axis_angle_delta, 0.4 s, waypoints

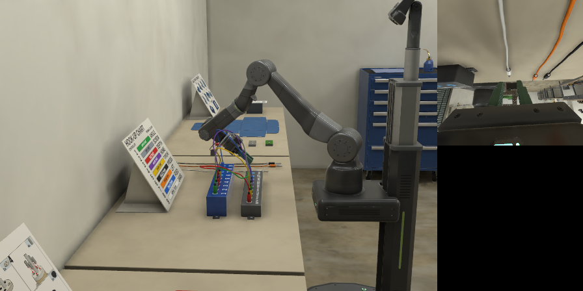R 434 -236 859, -76 9 -64, -7 -100 -5, 28. Base. Camera 380 1944 1487, 8 -96 -25, -100 -8 -2

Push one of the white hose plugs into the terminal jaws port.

position: -3.2 0.7 -4.4; rotation: -0.99 0.04 -0.14 3.2
base: 0.0 0.0 0.0
